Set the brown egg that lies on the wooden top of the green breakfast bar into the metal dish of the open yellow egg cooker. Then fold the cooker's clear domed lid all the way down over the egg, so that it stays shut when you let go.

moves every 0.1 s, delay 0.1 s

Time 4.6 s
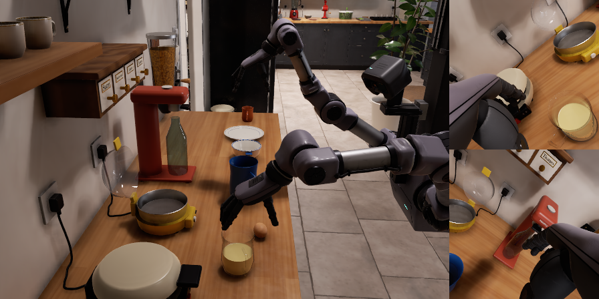C523 R524592599500600500400500508096t515488623i526605624m505606625r484606622l460602603e594610595 L516637457500600500600500492096t515512623i526395624m505394625r484394622l460398603e620592450

hold
R500499500 L500499500
R500495500e500495500 L500495500e500495500
R500490500e499491500 L500490500e500490500
R500486500e499487500 L500486500e500485500
R499483500e499483500 L500483500e500482500
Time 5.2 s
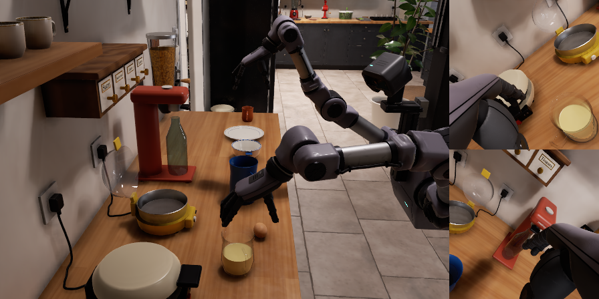C523 R524589599500600500400500508096t515488623i526605624m505606625r484606622l460602603e594607595 L516634457500600500600500492096t515512623i526395624m505394625r484394622l460398603e620590450

R500478500e501477500 L500478500e500479500
R500474500e504471500 L500474500e500478501
R500474500e506470500 L500474500e500478502
R500477500e503475500 L500477500e500479501
R500480500e500480500 L500480500e500480500
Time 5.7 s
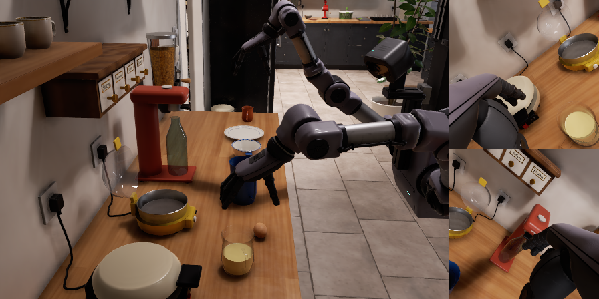C523 R524577598500600500400500508096t515488623i526605624m505606625r484606622l460602603e595594595 L516621457500600500600500492096t515512623i526395624m505394625r484394622l460398603e620579451

R500479500e500479500 L500479500e500480500
R500480500e499481500 L500481500e500480500
R500480500e500480500 L500480500e500480500
R500480500e500480500 L500480500e500480500
R499481500e499481500 L500481500e500480500
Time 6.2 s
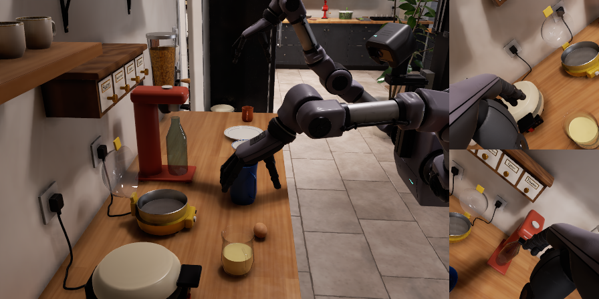C523 R524566598500600500400500508096t515488623i526605624m505606625r484606622l460602603e596583596 L516610457500600500600500492096t515512623i526395624m505394625r484394622l460398603e620568451

R499480500e500479500 L500480500e500479500
R500480500e500480500 L500480500e500479500
R501480500e499482500 L500480500e500480500
R500480500e500480500 L500480500e500480500
R500480500e500480500 L500480500e500480500
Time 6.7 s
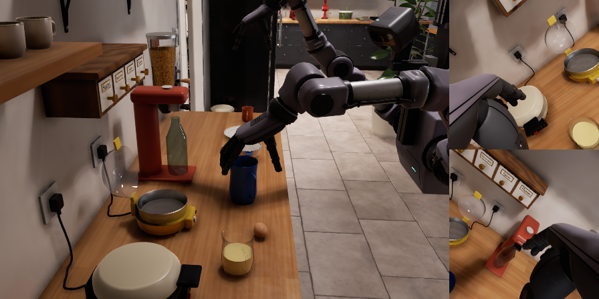C523 R524555599500600500400500508096t515488623i526605624m505606625r484606622l460602603e595572596 L516599457500600500600500492096t515512623i526395624m505394625r484394622l460398603e620557451

R500479500e500479500 L500480500e500480500
R500479500e500479500 L500479500e500480500
R500479500e500479500 L500479500e500480500
R500481500e499481500 L500480500e500480500
R500481500e499482500 L500481500e500480500
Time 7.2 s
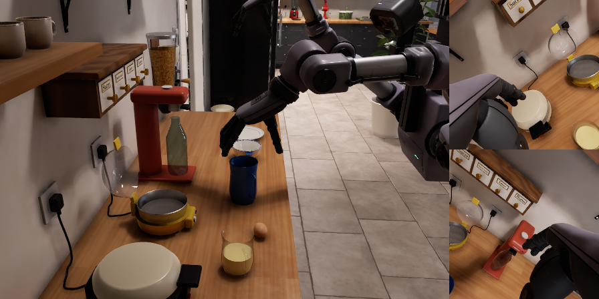C523 R524544598500600500400500508096t515488623i526605624m505606625r484606622l460602603e596561596 L516588457500600500600500492096t515512623i526395624m505394625r484394622l460398603e620546451

R500481500e499481500 L500481500e500480500
R500480500e499480500 L500481500e500480500
R500480500e500479500 L500480500e500480500
R499481500e500481500 L500481500e500480500
R500482500e497484500 L500482500e500480499
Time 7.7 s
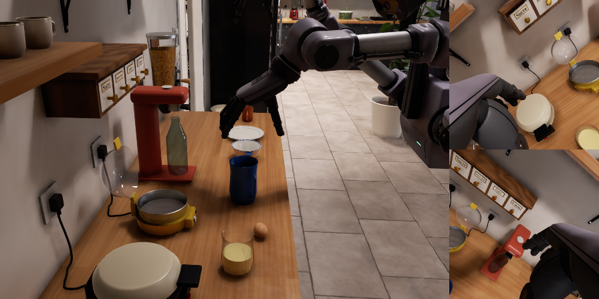C523 R524533598500600500400500508096t515488623i526605624m505606625r484606622l460602603e595550596 L516578457500600500600500492096t515512623i526395624m505394625r484394622l460398603e620535451

R500485500e493490500 L500485500e500481498
R500489500e494493499 L500489500e500485499
R500495500 L500495500
hold
L500499500
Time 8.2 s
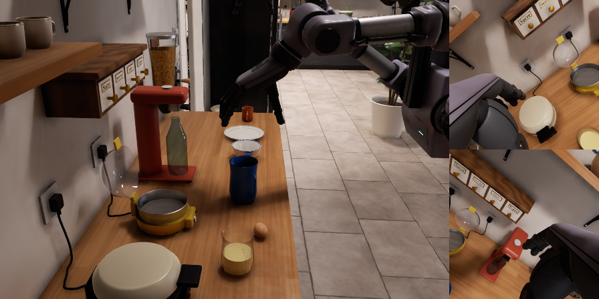C523 R523528599500600500400500508096t515488623i526605624m505606625r484606622l460602603e593545595 L516572457500600500600500492096t515512623i526395624m505394625r484394622l460398603e620527450

hold
hold
hold
B500503501
B498510504
B496522508
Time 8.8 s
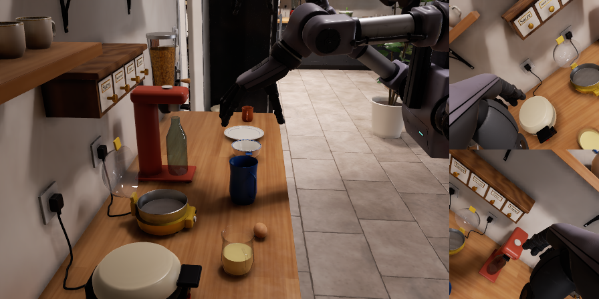C523 R523528598500600500400500508096t515488623i526605624m505606625r484606622l460602603e594545595 L516572457500600500600500492096t515512623i526395624m505394625r484394622l460398603e620527450

B494534511
B493544515
B491552518
B489558521
B489562522
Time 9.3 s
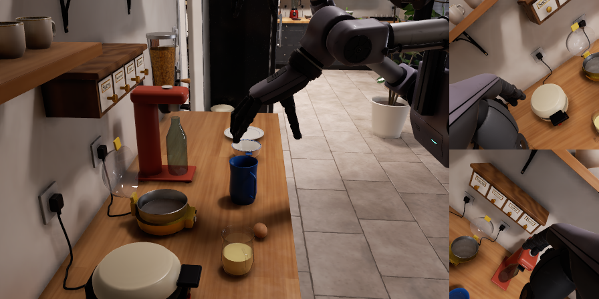C523 R523527572500600500400500503096t515488623i526605624m505606625r484606622l460602603e594545572 L522572431500600500600500497096t515512623i526395624m505394625r484394622l460398603e627527429

B488566523
B488564522
B489562522
B490558521
B490553519
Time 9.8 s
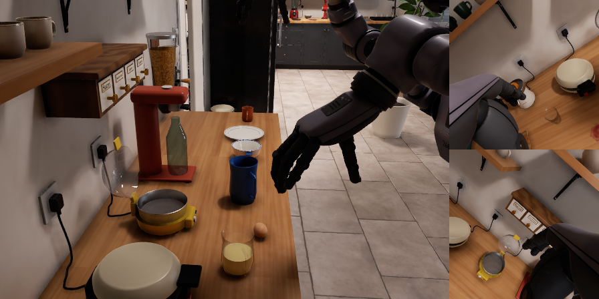C523 R527528525500600500400500495096t515488623i526605624m505606625r484606622l460602603e596545531 L537572384500600500600500505096t515512623i526395624m505394625r484394622l460398603e641527391

B492546516
B494535512
B496524508
B498513504
hold
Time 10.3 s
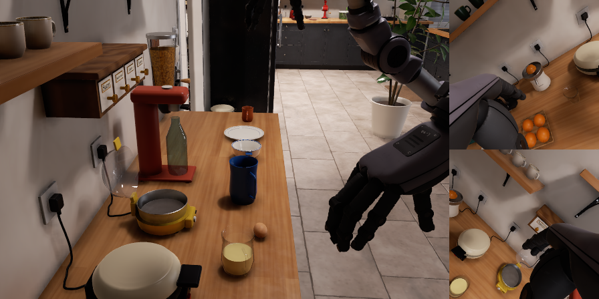C523 R531528494500600500401500489096t515488623i526605624m505606625r484606622l460602603e600545504 L549572354500600500599500511096t515512623i526395624m505394625r484394622l460398603e653527366

hold
hold
hold
hold
hold
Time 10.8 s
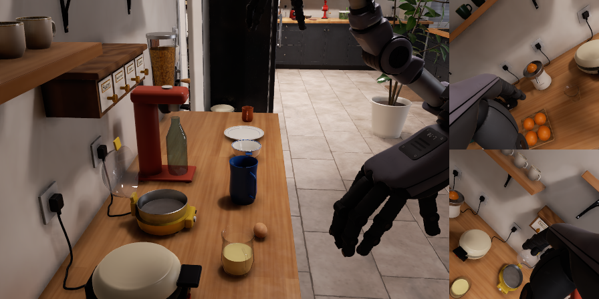C523 R531528493500600500401500489096t515488623i526605624m505606625r484606622l460602603e600545503 L549572353500600500599500511096t515512623i526395624m505394625r484394622l460398603e653527366

R494508500t500502501i500499501m500498500r500498500l500499501
R488518501499499500500t500505501i500495501m500495500r500495500l501496502
R482530501t500508501i499492501m500492500r501492500l501494503
R478538502499498500500t500510501i499491500m500490500r501490500l502493503
R476545503t500510500i500494499m500489500r501490500l501494503
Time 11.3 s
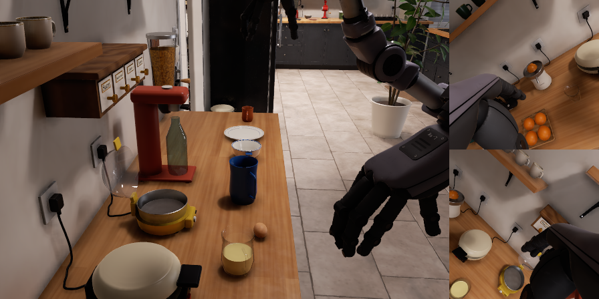C523 R526535493500600499401500488092t515493624i525598627m505602625r484601622l461598605e596551503 L549572353500600500599500511096t515512623i526395624m505394625r484394622l460398603e653527366

R477548504499498500500t500505500m500495500r500495500l501494502
R479551504t500504500i500500499m500495500r500495500l501495502
R482552505499499500500t500503500i500498500m500496500r500496500l500498501
R485553506t500504500i500500499m500499500l500498501
R488553506499499499500t500514500i500494500m500497500
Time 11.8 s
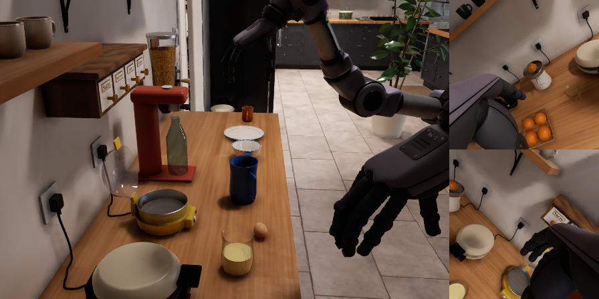C523 R514561495500600498401499485073t515503625i525592626m505590625r485590622l463590609e588575504 L549572353500600500599500511096t515512623i526395624m505394625r484394622l460398603e653527366

R491553507t500501500i500499500m500499500
R494554508i500498500
R497556509
R500554509
R503553510
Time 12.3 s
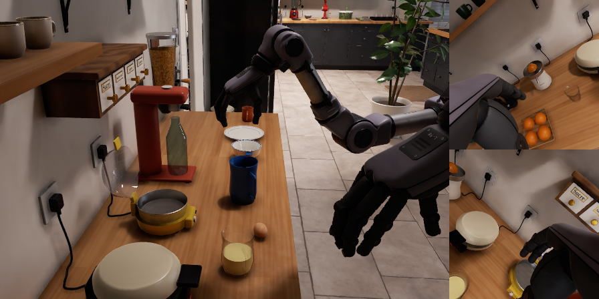C523 R510590499501600496401500484067t515506625i524588625m505589625r485589622l463589609e587601505 L549572353500600500599500511096t515512623i526395624m505394625r484394622l460398603e653527366

R506553511500500500500
R510553511
R513553511
R516551512501500500500
R519551513
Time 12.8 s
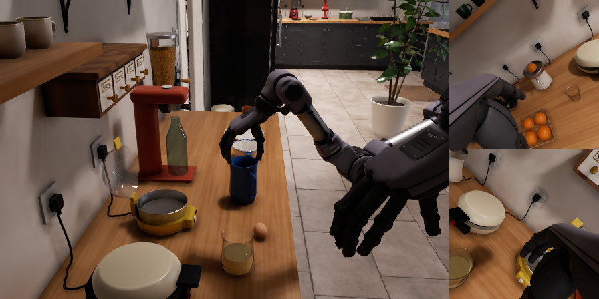C523 R514619505500600496401500484068t515506624i524588625m505589625r485589622l463589609e594626507 L549572353500600500599500511096t515512623i526395624m505394625r484394622l460398603e653527366

R521547513501501500500
R522543513502501500500
R520535511
R517529509
R514521507501500499500
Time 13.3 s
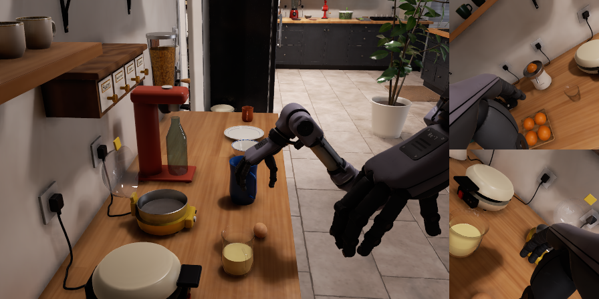C523 R525643512499600499401499485068t515506624i524588625m505589625r485589622l463589609e608647510 L549572353500600500599500511096t515512623i526395624m505394625r484394622l460398603e653527366

R511514505
R506507502
hold
R499500500
hold
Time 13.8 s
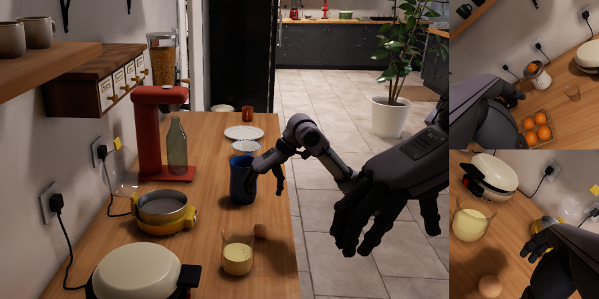C523 R530650514500600500401500485068t515506624i524588625m505589625r485589622l463589609e614653511 L549572353500600500599500511096t515512623i526395624m505394625r484394622l460398603e653527366

hold
hold
R498511498t500503500i500496500m500497500r500497500l501497500
R496523495t500505500i500495500m500495500r500495500l501495500
R496534493500499500500m500495500
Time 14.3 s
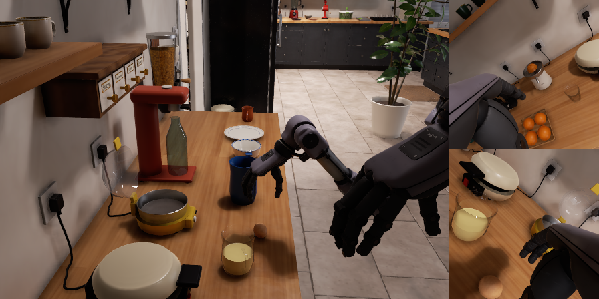C523 R529653514500600500401500485065t515507624i524586625m505587625r486587622l464586610e614653511 L549572353500600500599500511096t515512623i526395624m505394625r484394622l460398603e653527366

R495539494t500504500m500499500r500497500
R496540495500499501500t500513499i499493500m500497500
R497536497500499501500t500501500i500499500m500499500
R499531498t500498500i500501500
R499525499
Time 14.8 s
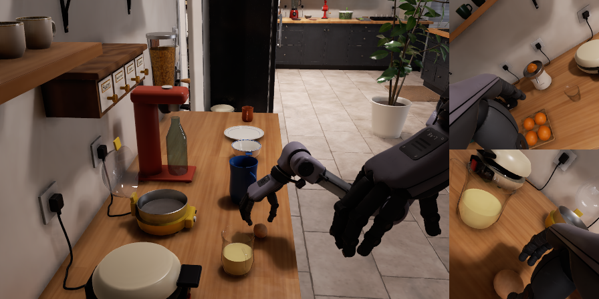C523 R527672511500600500401500483051t515515624i524580625m505583625r486583622l464584609e621659511 L549572353500600500599500511096t515512623i526395624m505394625r484394622l460398603e653527366

R500518500
R500514500
R500506500
hold
hold
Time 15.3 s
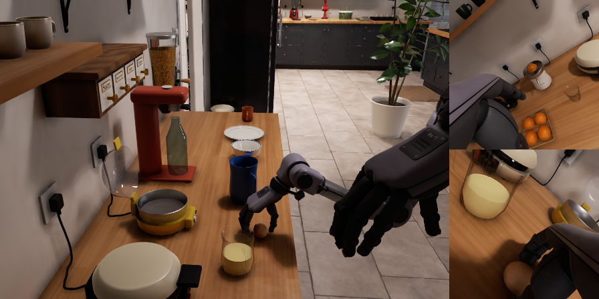C523 R527680511500600500401500484056t515511624i524583625m505583625r486583622l464584609e625661512 L549572353500600500599500511096t515512623i526395624m505394625r484394622l460398603e653527366

hold
Rt500502500i500498500m500498500r500498500l500498500
Rt500505500i500495500m500495500r500495500l501495500
Rm500495500l501495500
Rt500504500i500495500m500495500r500495500l501495500
Rt500504500i500495500m500495500r500495500l501495500
Rt500504500i500495500m500495500r500495500l501495500
Rt500504500i500495500m500495500r500495500l501495500
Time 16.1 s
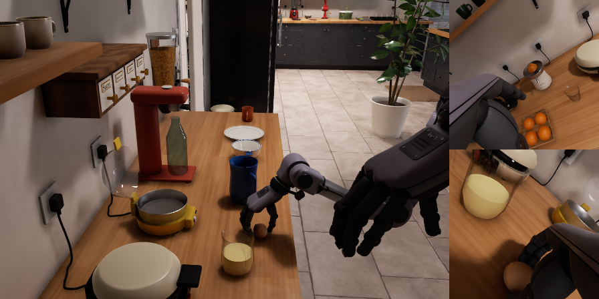C523 R527680511500600500401500484044t515517624i523576625m505576625r487577622l466576609e625662512 L549572353500600500599500511096t515512623i526395624m505394625r484394622l460398603e653527366

Rt500504500i500495500m500495500r500495500l501495500
Rt500499500i500499500m500495500r500495500l501495500
Rt500503500i500499500m500500499r500495500l501496500
Rt500508498i500497499m500500499
Rt501514498i500495499m500499499
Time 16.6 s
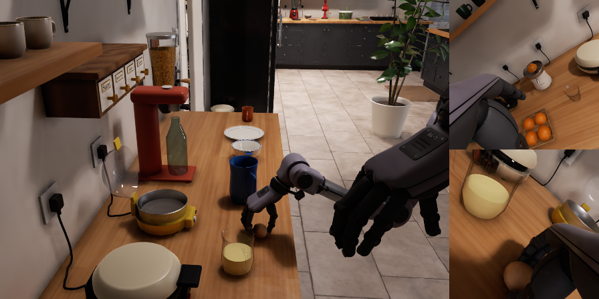C523 R527680511500600500401499484039t515518625i523572625m505571626r487569622l467569609e625661512 L549572353500600500599500511096t515512623i526395624m505394625r484394622l460398603e653527366

R500499500t501512498
R499490501i499493499m500495499r500499500l500499500
R498479502i499492499
R493467505500502501500r500499500
R489459508500504501500l500499500
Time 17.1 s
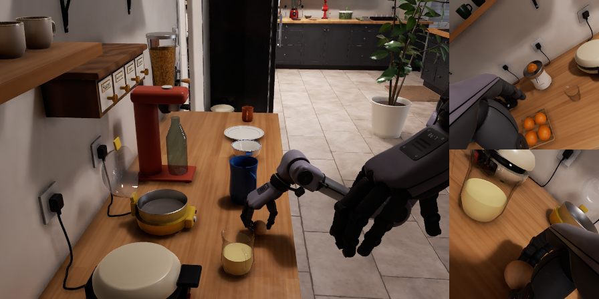C523 R527676511499600500401499484036t515521624i523572625m505572625r487567622l468567609e623660512 L549572353500600500599500511096t515512623i526395624m505394625r484394622l460398603e653527366

R483457513500507502500
R477458518500508502500
R472466522500508502500
R470474524500507503500
R472483523500506503500
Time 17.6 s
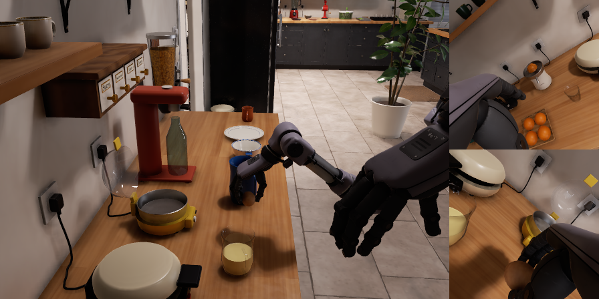C523 R516655519496600500400496495036t515521624i523572626m505572625r488566622l468567609e610650516 L549572353500600500599500511096t515512623i526395624m505394625r484394622l460398603e653527366

R476490519500504502500
R481496514500502501500
R485498511
R492499506500501501500
R498500502
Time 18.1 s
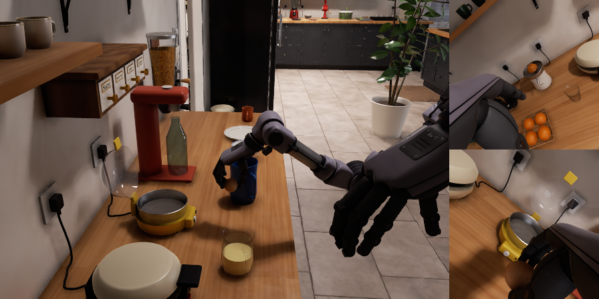C523 R504649528494600500400494502036t515521624i523572626m505572625r488566622l468567609e601642523 L549572353500600500599500511096t515512623i526395624m505394625r484394622l460398603e653527366

hold
hold
B501499500
B508498500
B522495500
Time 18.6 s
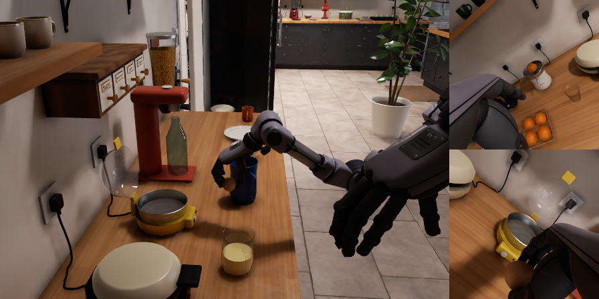C523 R503649529493600500400493503036t515521624i523572626m505572625r488566622l468567609e601642523 L549572353500600500599500511096t515512623i526395624m505394625r484394622l460398603e653527366

B537493501
B548491501
B555489501
B555489501
B552489501
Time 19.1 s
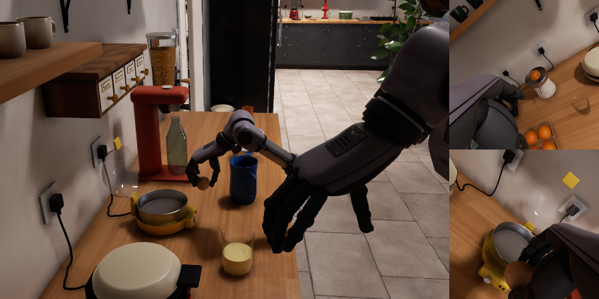C523 R480649530493600500400493502036t515521624i523572626m505572625r488566622l468567609e581642525 L526572355500600500599500511096t515512623i526395624m505394625r484394622l460398603e633527367

B542491500
B529494500
B513498500
hold
hold
